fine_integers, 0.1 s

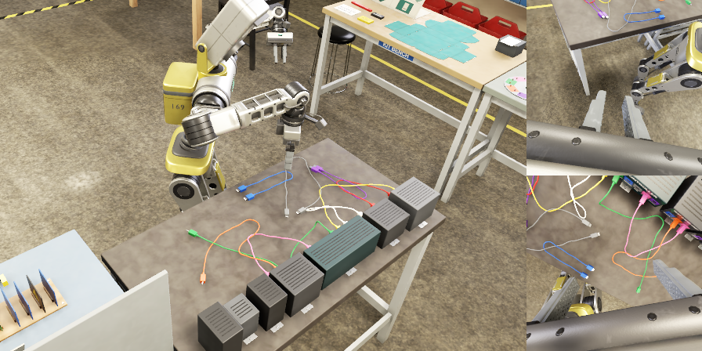R 320 -339 337, 0 0 -100, 1 -100 0, 110. L 278 457 230, 13 -69 -71, -98 -18 -1, 26. Base. Camera 244 -1568 1289, 0 76 -65, 100 6 8
31981,-33901,33668,31405,121,3,11000,27795,45695,22980,19373,-16261,8018,2579,0,0,0

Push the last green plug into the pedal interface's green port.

31578,-34419,33497,31275,876,-188,11000,27794,45694,22986,19374,-16262,8020,2579,0,-1,1
